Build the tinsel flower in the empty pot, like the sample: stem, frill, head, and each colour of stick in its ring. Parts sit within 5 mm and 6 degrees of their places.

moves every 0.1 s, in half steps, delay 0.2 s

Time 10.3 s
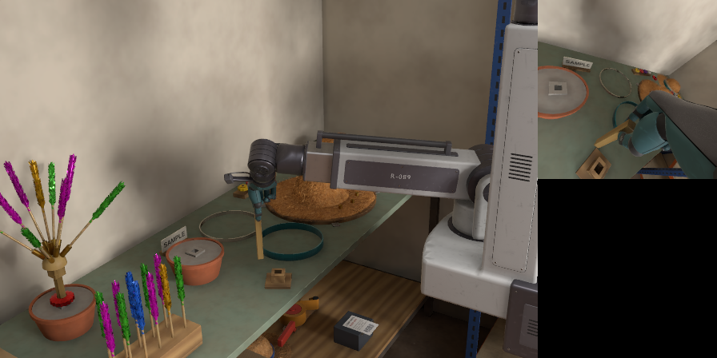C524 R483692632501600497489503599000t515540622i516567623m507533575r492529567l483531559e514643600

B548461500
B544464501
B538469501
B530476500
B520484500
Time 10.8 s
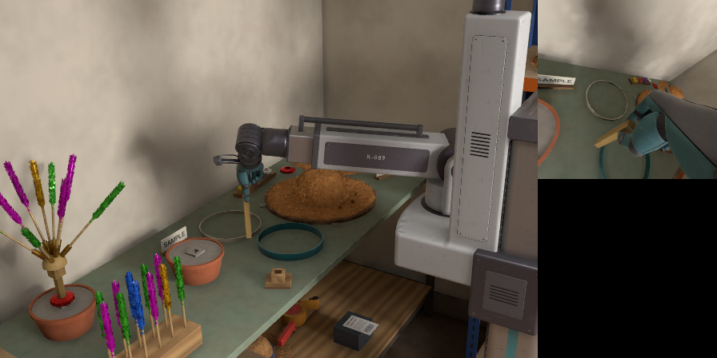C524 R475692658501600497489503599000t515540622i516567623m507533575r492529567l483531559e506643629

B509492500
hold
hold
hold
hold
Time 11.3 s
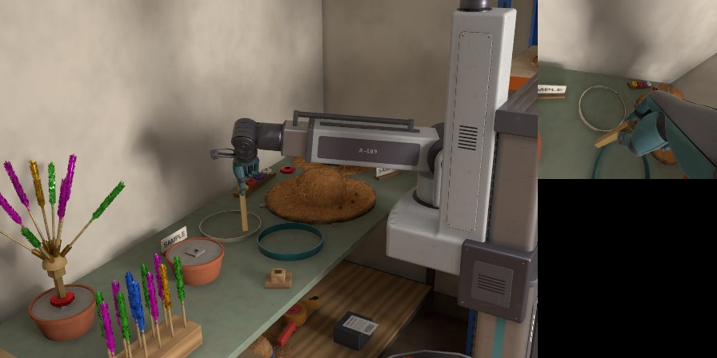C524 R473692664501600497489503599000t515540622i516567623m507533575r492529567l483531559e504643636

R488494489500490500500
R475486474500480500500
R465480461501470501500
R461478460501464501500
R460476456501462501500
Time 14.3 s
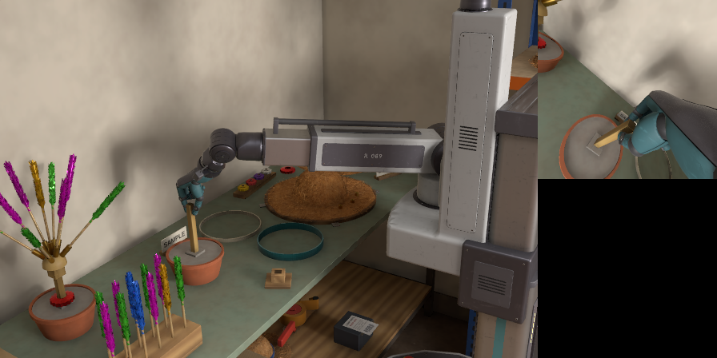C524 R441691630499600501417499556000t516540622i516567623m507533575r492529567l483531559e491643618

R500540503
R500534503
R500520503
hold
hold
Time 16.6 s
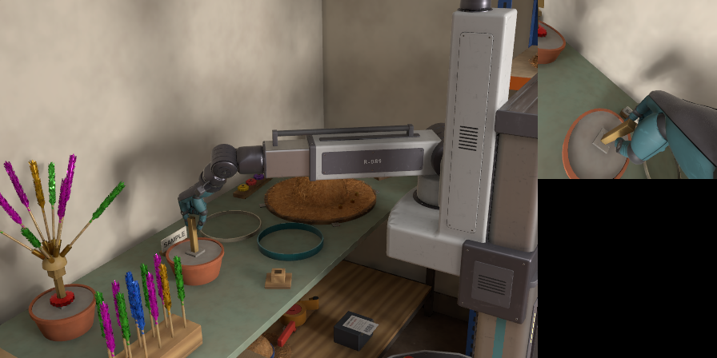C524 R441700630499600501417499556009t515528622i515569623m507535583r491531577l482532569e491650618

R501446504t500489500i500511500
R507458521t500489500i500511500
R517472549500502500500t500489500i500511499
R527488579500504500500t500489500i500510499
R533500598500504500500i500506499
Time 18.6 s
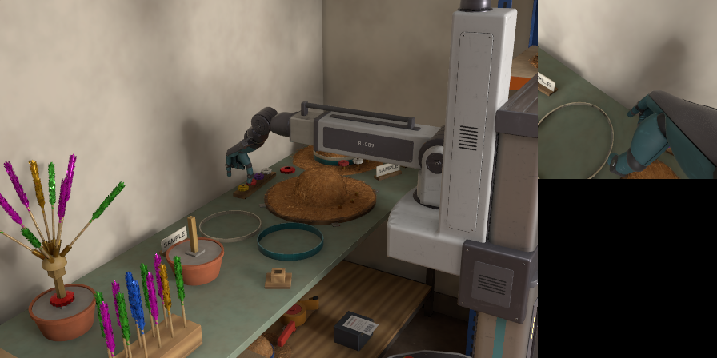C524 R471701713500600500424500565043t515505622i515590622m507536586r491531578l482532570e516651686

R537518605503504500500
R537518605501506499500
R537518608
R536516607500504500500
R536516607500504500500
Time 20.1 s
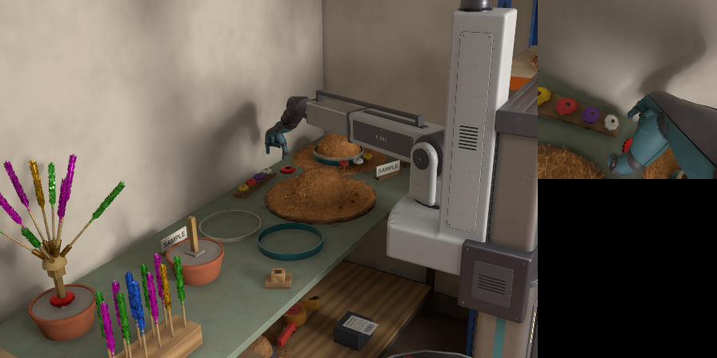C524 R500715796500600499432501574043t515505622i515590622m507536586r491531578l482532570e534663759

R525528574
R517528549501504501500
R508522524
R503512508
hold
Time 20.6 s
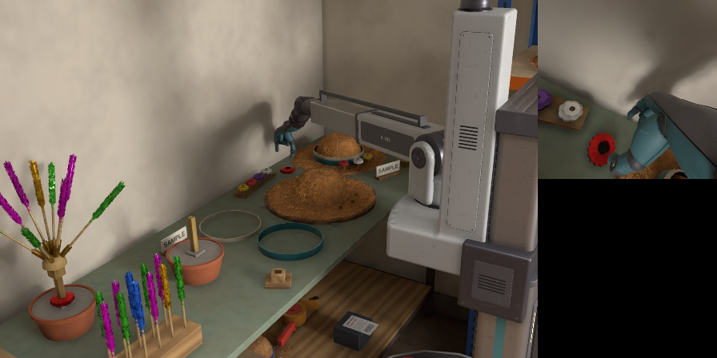C524 R507722815499600499435500576043t515505622i515590622m507536586r491531578l482532570e538670774

hold
hold
hold
R499500499
hold
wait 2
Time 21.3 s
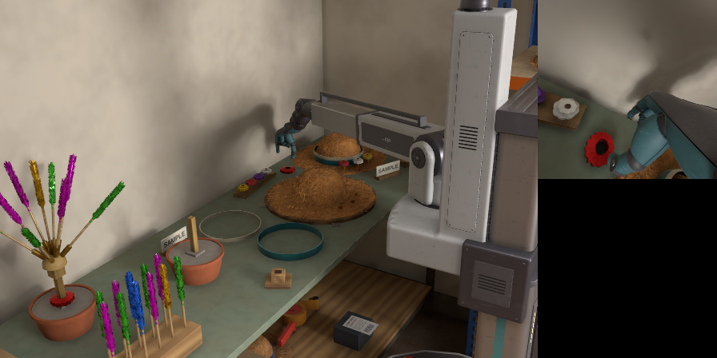C524 R507723815499600499435500576044t515505622i515590622m506536586r491531578l482532570e538670774

Rm499500501
Rt500497500i501503500m499504508
Rt500492500i504508499m498520526
Rt500488500i506511498m499540533
Rt500488500i506510498m501559527
Ri505506498m502543513
Rm501528501
Rm500513499
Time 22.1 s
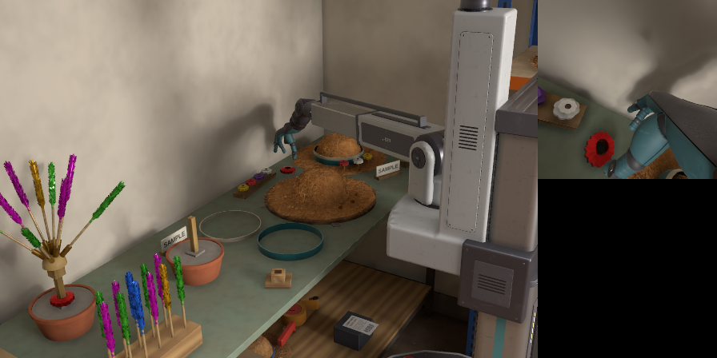C524 R507723815499600499435500576087t515492622i522602620m505585623r491531578l482532570e538670774

Rm500508499
R501500496t500503500i500498501m500496500
R505502483t500506500i500494502m500490500
R509506476t500509500i500492503m500488500
R508506474t500510500i500490503m500495500
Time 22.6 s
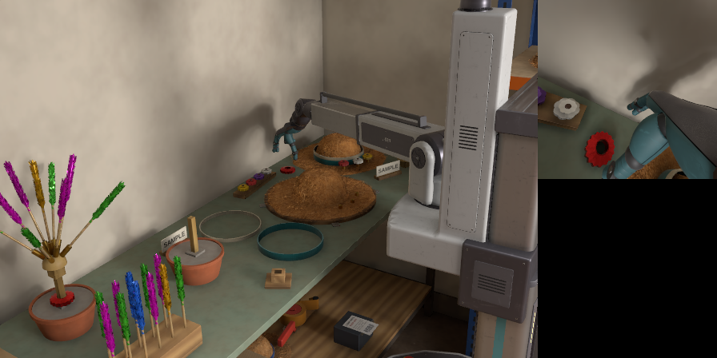C524 R508723815499600499435500576093t515492622i524602620m506601623r491531578l482532570e539670773

R507504481t500509499i500495501m500496500
Rt500503500i500495501m500497500
R500500497t500503500
Rt500502500
R500500500t500499500
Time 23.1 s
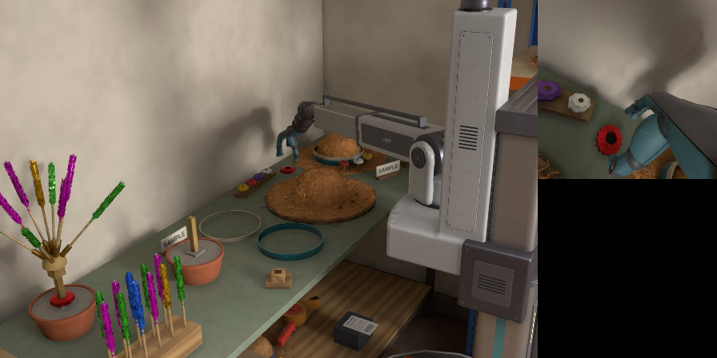C524 R509724810499600500435500576073t515503622i524591622m506591623r491531578l482532570e540671769

Rt500501500
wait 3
R499520501
R499540501
R499550501
R499548501
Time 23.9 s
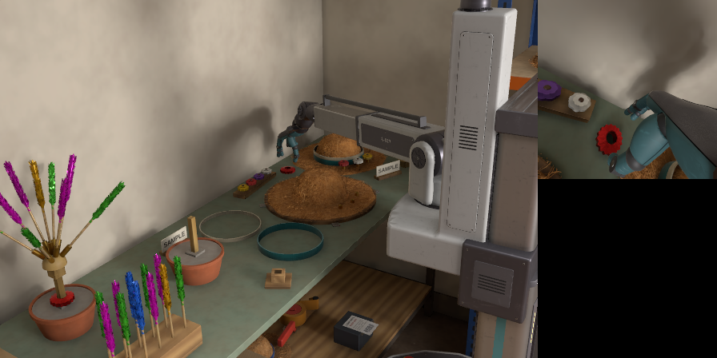C524 R509727810499600499435500576070t515505622i524590623m506590623r491531578l482532570e540674769

R499542501
R500536500
R500522500
hold
Rt499500500
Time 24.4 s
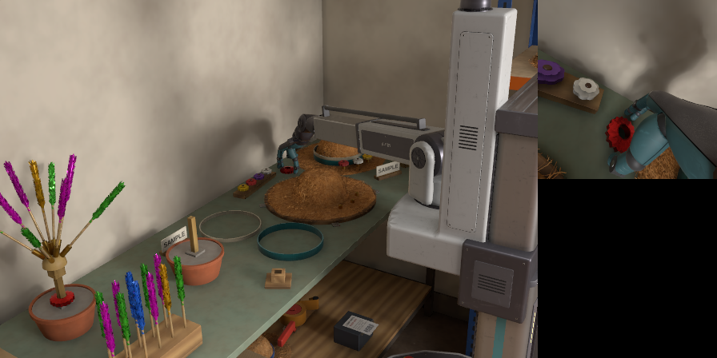C524 R509737810499600499435500576071t516505622i524590623m506590623r491531578l482532570e540682770

hold
Rt499501500i500497500m500498500
R499506499t500504500i500493500m500495500
R499504499
R497504500503500500500t500504500i500493500m500495500
Rt500504500i500493500m500495500
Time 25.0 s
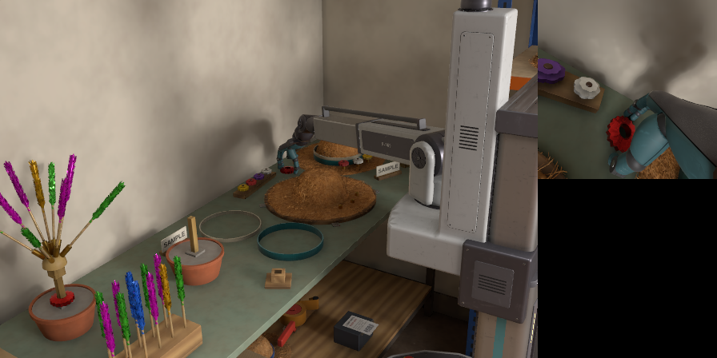C524 R509737810500600499435501576065t515506622i524584623m506588623r491531578l482532570e540682769

Ri500493500m500495500
Rt500505500i500494500m500495500
Rt500505500i500495500m500495500
Rt500505500i500496500m500495500
R499504501t500500499i500501500m500495500
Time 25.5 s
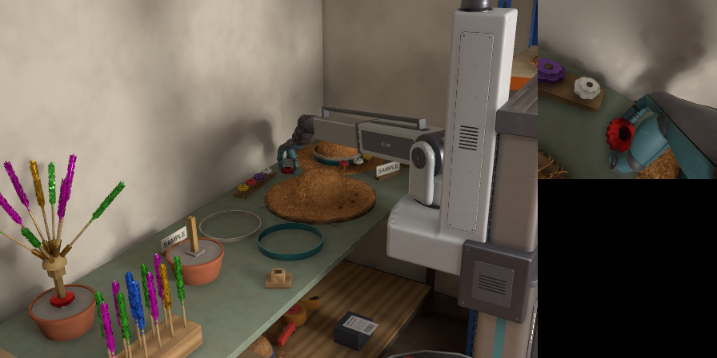C524 R509737810500600500435500576054t515509622i524576623m506580623r491531578l482532570e540682769

Rt500500499m500495500
Rm501495500
Rt500499500m500495500
Rt500503500i500499500m500499499
Rt500508500i499496500m500497499r500499497l501500498
R499500499t500512500i499494500m500496499r500499496l501499496
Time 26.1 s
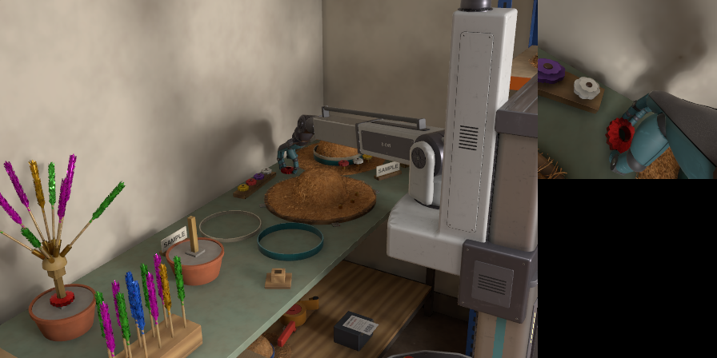C524 R509737810500600500435500576053t515508622i524577623m506575623r491531578l482532570e540682769

R499482499t500509499i499496500r500499496l502499496
R499458496t500509499i500493500m500493499r500499496l502499496
R502434477500496500500t500507498i500493499r500499496l502500496
R503424453500494500500t500506499r500499496l501499496
R499422429499490501500m500494499r500499496l501500497
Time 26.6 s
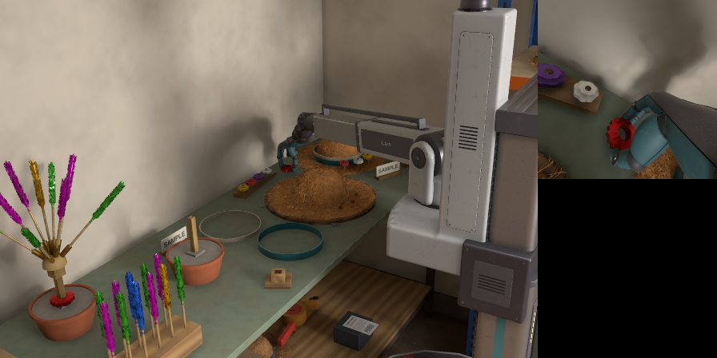C524 R509729808500600500435500576049t515511623i524576623m506576623r491530573l483531564e540675767

R496428415499488501500i499494500r500499496l500500497
R491436405500488500500i499495500r500499496
R485442400500488500500t500506499
R480450397499488501500m500493498r500500497l500500501
R474458394499488501500
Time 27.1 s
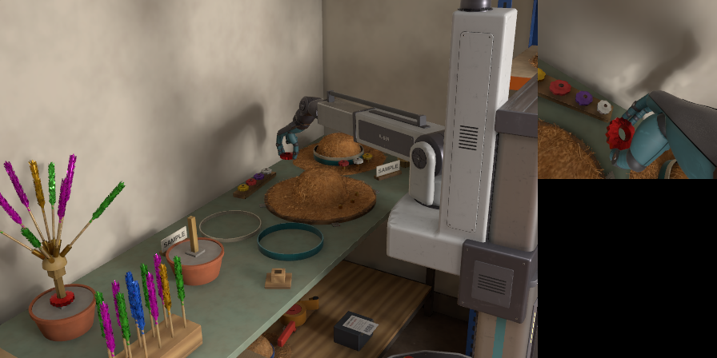C524 R508712789499600501428499570050t515511623i524576623m506576623r492529569l483531559e542660747

R468466395499488499500r500501498
R463470395499490499500m500495499
R457474395497490500500
R456480393499490501500l501500502
R453484396499490501500
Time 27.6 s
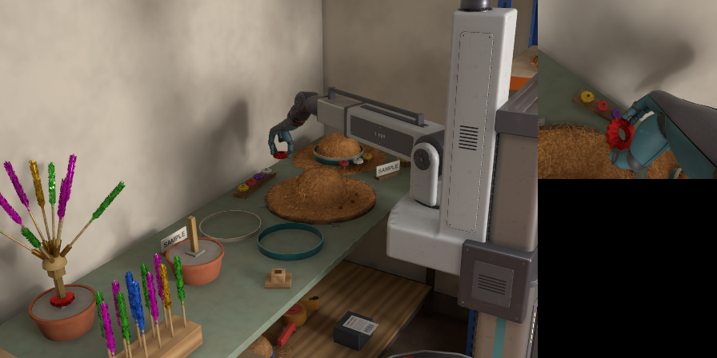C524 R501702761499600501422499563050t516511623i524576623m506575623r492529568l483531560e538652724

R450486396499492499500
R449490398499492499500
R447492396497492500500
R446492398499492501500
R446492401500492500500
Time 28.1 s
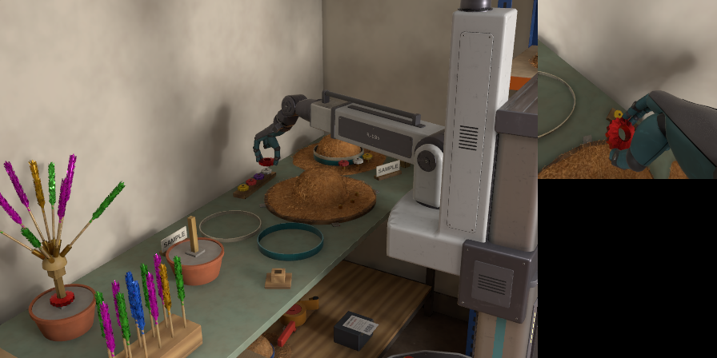C524 R488698734500600501417499556050t516511623i524576623m506575623r492529568l483531560e529649701

R446492401500492500500
R446492398497492500500
R446490398497492500500
R447490399499492501500
R449488398499492501500
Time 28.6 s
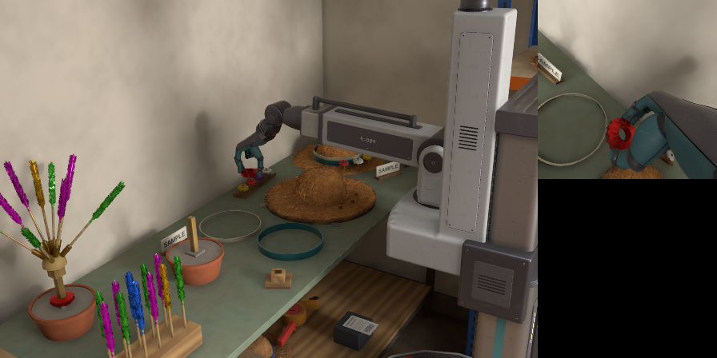C524 R474696707500600500414500550050t516511623i524576623m506575623r492529568l483531560e519647680

R450488399497492500500
R450486399499490499500
R451484398500490500500
R454480398499490501500
R457478398497490500500
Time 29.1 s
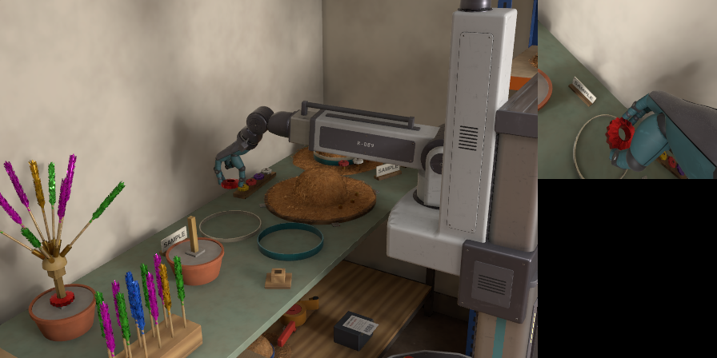C524 R459692677500600501410500543050t516511623i524576623m506575623r492529568l483531560e509644659

R458478396497490500500
R460476398499490501500
R463476400499488501500
R467480407499488501500
R475488428497490500500t499506499m499494499r500500499
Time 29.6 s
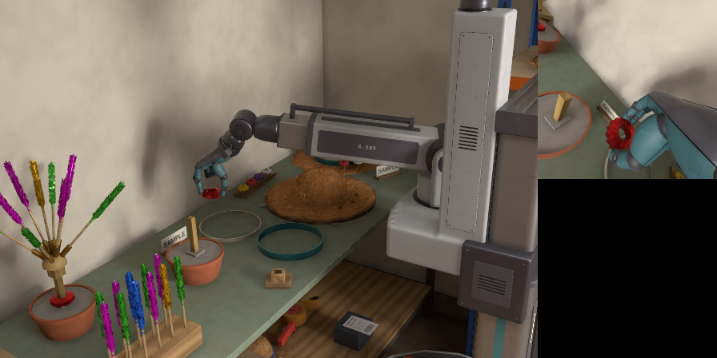C524 R448686650500600501406500535050t516511623i524576623m506575623r492529568l483531560e500639639

R481496454497494500500
R488500478
R496500493500498500500
R500500503
hold
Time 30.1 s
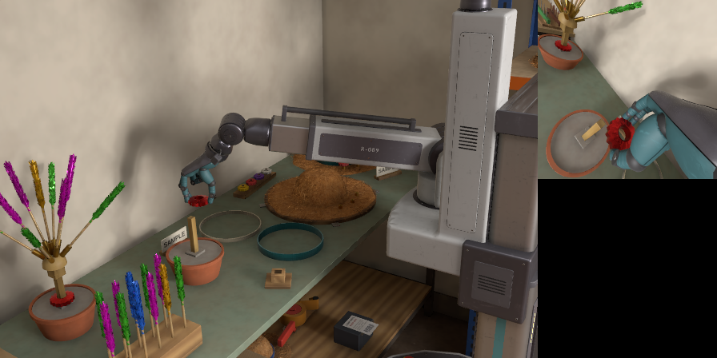C524 R444685638500600500405500530050t515511623i524576623m506575624r492529568l483531560e496638631

hold
hold
R499500504
hold
hold
hold
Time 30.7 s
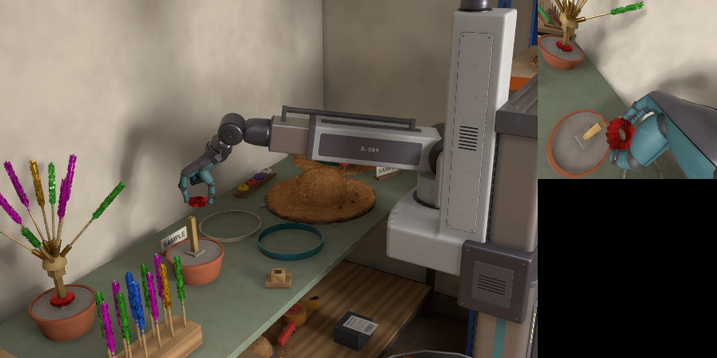C524 R444685638500600500404500530050t515511623i524576623m506575624r492529568l483531560e496638631

R488508486
R478516468500500503500
R474520464
R480520469501500501500
R488520483
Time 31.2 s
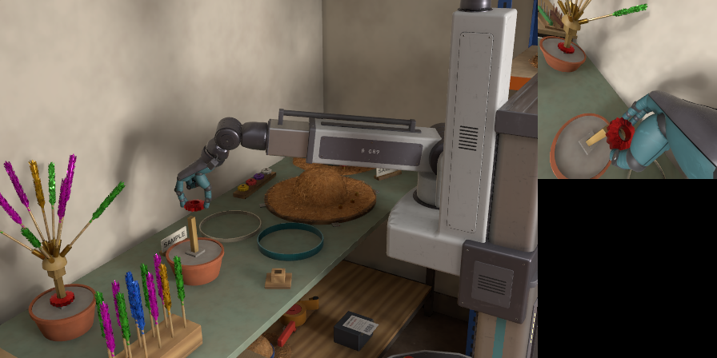C524 R440687633499600501404499530050t515511623i524576623m506575624r492529568l483531560e493640627

R496520496
R500522503
R500522503
R500524503496500501500
R501526504494500503500
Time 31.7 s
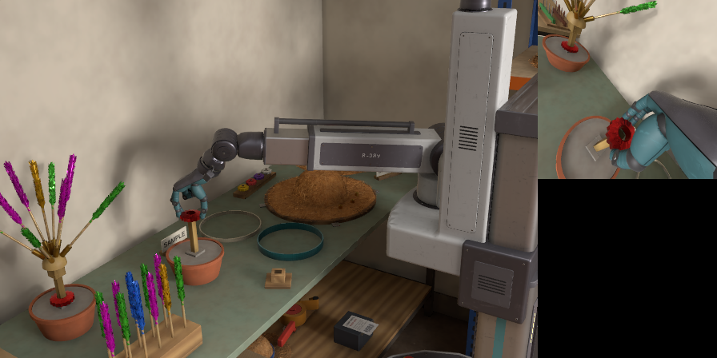C524 R438693630499600501405498530050t515511623i524576623m506575624r492529568l483531560e492645625

R502528507487500504500
R502528507479500507500
R503530508473500508500
R503530508473500508500
R502530507475500509500
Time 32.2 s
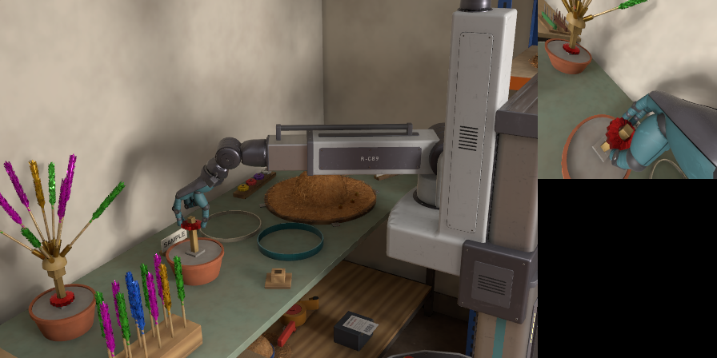C524 R439701631494599487405498530050t515511623i524576623m506575624r492529568l483531560e494652631

R502532507476500508500
R503530508476498508500
R502530507477498506500
R502534507486500503500t498506499m501495499
R501540504493500502500
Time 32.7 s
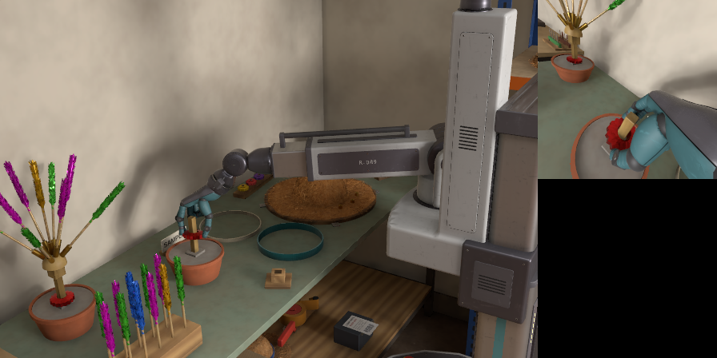C524 R439708631487593466404498529050t515511623i524576623m505575623r492529568l483531560e497661640

R501542501
R500540503
R500526503
hold
hold
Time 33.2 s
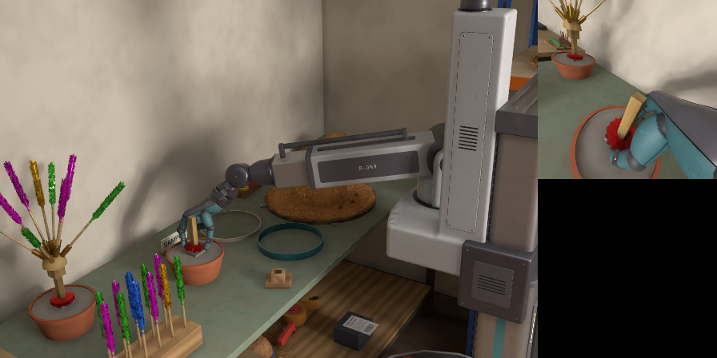C524 R439718631487592464404498529050t515511623i524576623m506576623r492529568l483531560e497670641

hold
Rt500504499i500496500m500496499
Rt500501500i500499500m500499500r500500499l500500501
Rt500499500i500501500m500501500r500500499l499500500
Rr500500501l501500500
Rt500499500m500501500r499500500l501500500
Rt500499500i500501500m500501500r499500500
Rt500497500i500503500m500503500r500500499
Rt500495499i499508499m500508499r500500502l500500502
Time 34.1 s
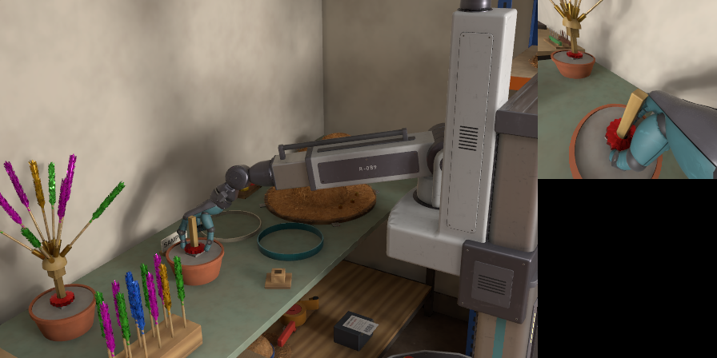C524 R439718631487592464404498529053t515509623i524578623m507578624r492529569l483531560e498670641

Rt500494499i499511499m500510499r500501503l500501505
Rm500509499r499502505
Rt500499500m500505500r499502505
Rt500502500l500500502
R500496503t500501500i500502500m500502500r500500502l500501502
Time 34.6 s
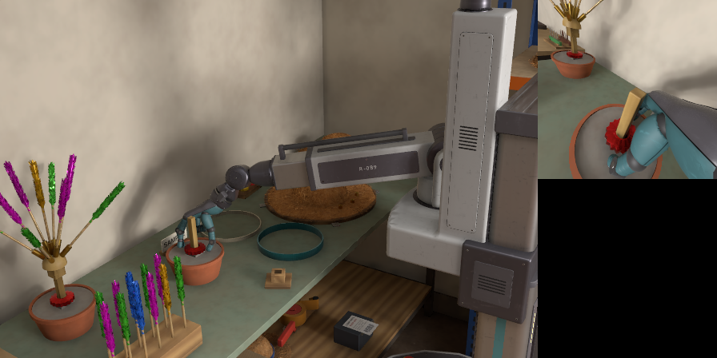C524 R439718631487592464404498529071t515503622i524589622m507589623r491531574l482531565e498670641

R503478511r500500502l500501502
R506456520l500501502
R509444525r500500502l500501502
R515446531l500500504
R529454548497502497500
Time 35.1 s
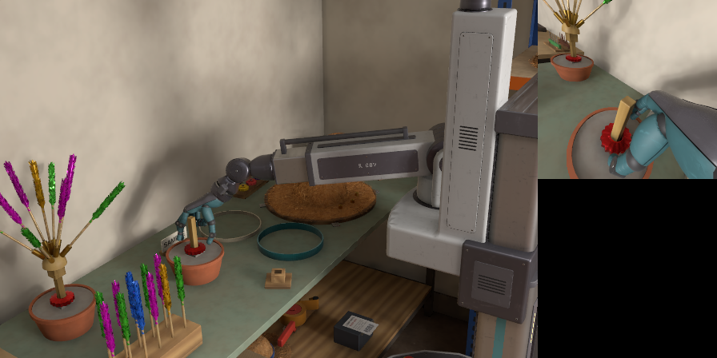C524 R440710634487592464404498530072t515504622i524591622m507591623r491531577l482532567e499663643

R545462568497504494500l500500502
R560472582498506493500
R567478589498506493500
R570484592498506490500
R571488593500506489500
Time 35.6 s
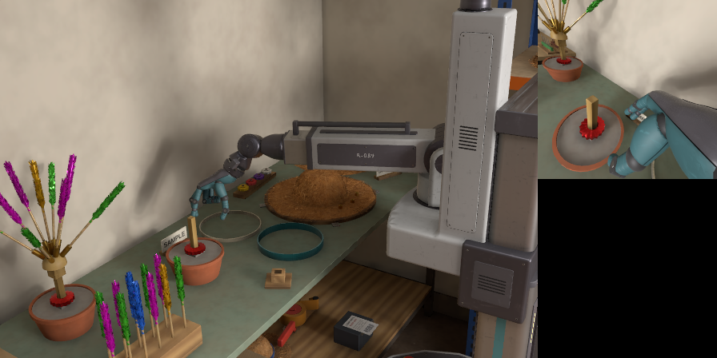C524 R455700654489592462406503534072t515504622i524591622m507591623r491531579l482532570e509655656

R571490593503508489500
R571492593503508489500
R571494593504506487500
R572496592505506486500
R572498592505506486500
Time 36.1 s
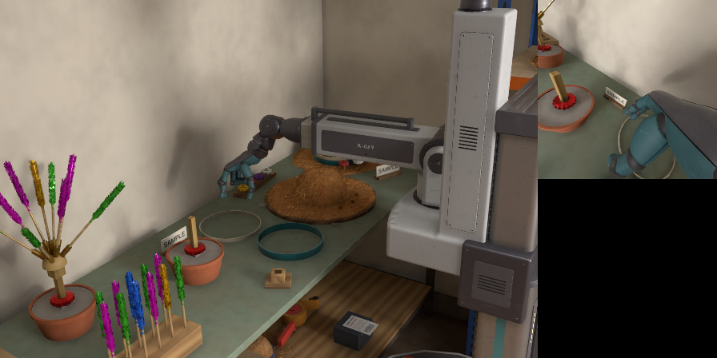C524 R472698675495593464409511539072t515504622i524591622m507591623r491531579l482532570e522650673

R572498592505506486500
R572498592508506486500
R572500592510506484500
R574502591511506486500
R574504591512508484500
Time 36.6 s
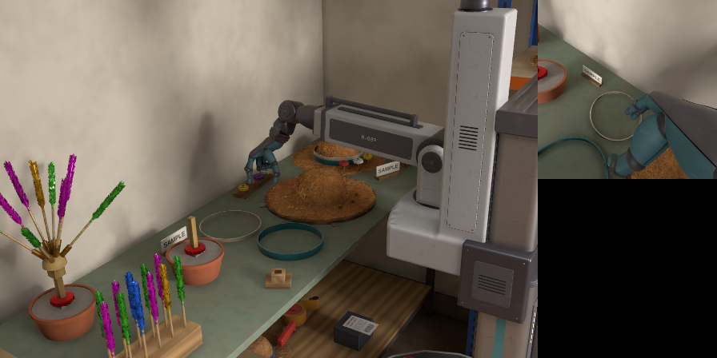C524 R491697698504595469413519545072t515504622i524591622m507591623r491531579l482532570e534647688

R577504588512508484500
R577504588514506486500
R577504588515506487500
R578504586515506487500
R578506583515506487500
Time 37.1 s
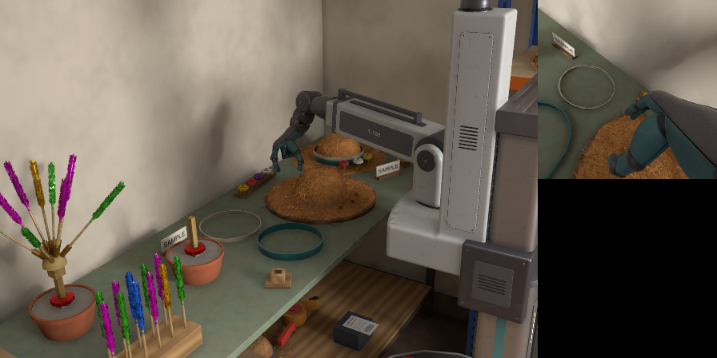C524 R512698721514597479418523553072t515504622i524591622m507591623r491531579l482532570e545645701

R581506583515506490500
R582506582517508491500
R582506582517508491500
R584506580515508493500
R585506579514506494500
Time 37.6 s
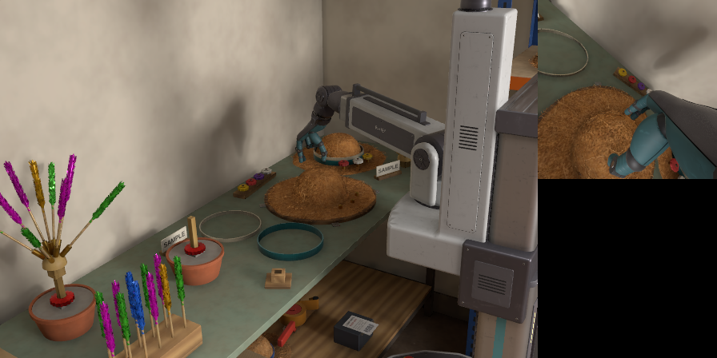C524 R534699742521597490424522561072t515504622i524591622m507591623r491531579l482532570e558646711

R586506580514506494500
R588506579515508495500
R588506576514508497500
R588506576513508498500
R588506576511510500500
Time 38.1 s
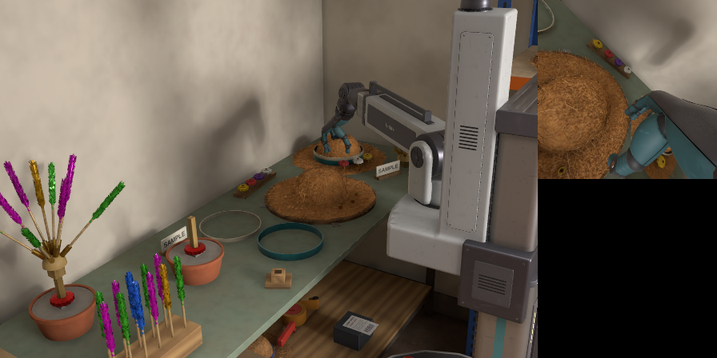C524 R559700764523597501429517568072t515504622i524591622m507591623r491531579l482532570e575647722

R589506575511510500500
R591506573510508501500
R591506573509508503500
R591506573509510503500
R591506573507510504500
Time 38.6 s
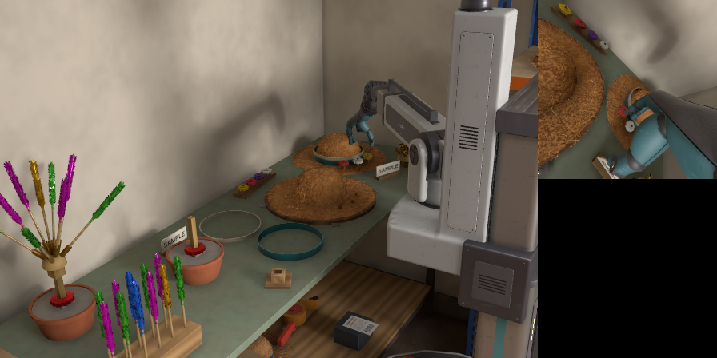C524 R581702781522597506434510574072t515504622i524591622m507591623r491531579l482532570e593650735

R592506572504510504500
R592506572504510504500
R592508572504510504500
R590508570506512506500
R585512565503512506500
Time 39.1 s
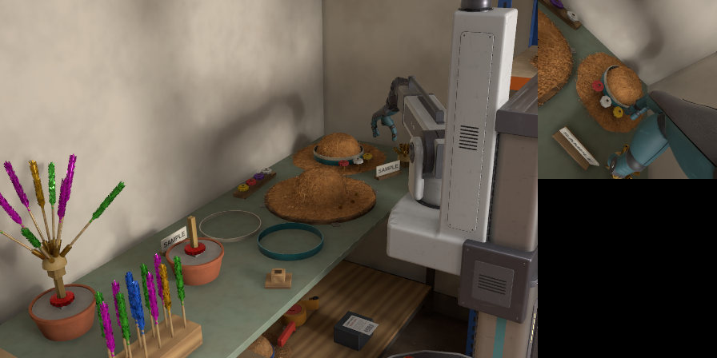C524 R605703800518598508440504580072t515504622i524591622m507591623r491531579l482532570e614652751

R575516558501510504500
R553520543503508503500
R532520525503506500500
R513512510
hold
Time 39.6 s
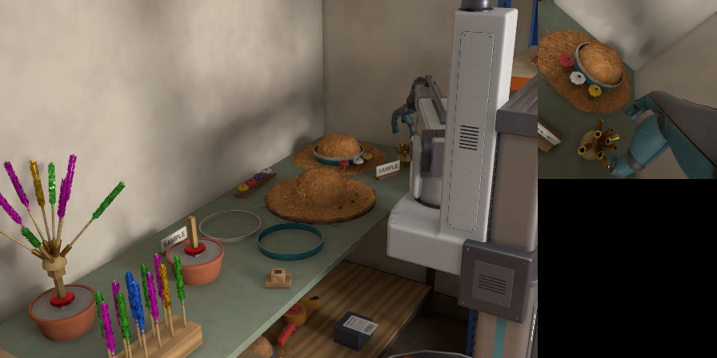C524 R622708813514599509447500585072t515504622i524591622m507591623r491531579l482532570e628657762

hold
hold
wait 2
R496500499
R494500497
hold
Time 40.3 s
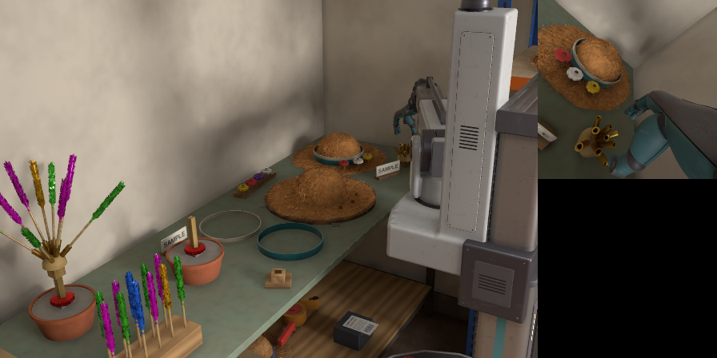C524 R623708813515598509447500585072t515504622i524591622m507591623r491531579l482532570e628657762

hold
hold
R498514493500502500500
R498528484
R497538483
R497538489
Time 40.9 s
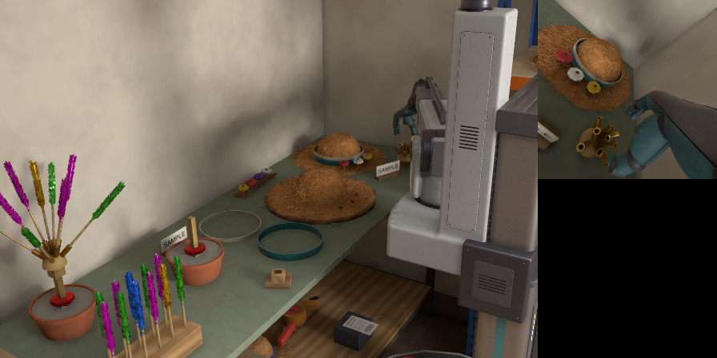C524 R622710812515598509448500586072t515504622i524591622m507591623r491531579l482532570e628660760

R497542494
R499542499t500502500i500495501m500498500
R499538499t500505500i500492500m500495500
R497532500i500493500
R497518500t500504500m500495500
